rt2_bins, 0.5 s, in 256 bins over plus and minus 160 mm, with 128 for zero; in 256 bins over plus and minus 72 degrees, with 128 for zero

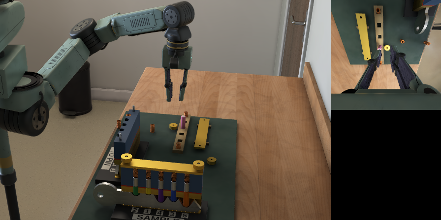R 662 116 146, -1 0 -100, -99 15 1, 24. Base. Camera 616 -1220 744, 1 90 -44, 100 0 2

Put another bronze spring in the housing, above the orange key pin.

0 153 187 81 128 128 128 205 128 128 128
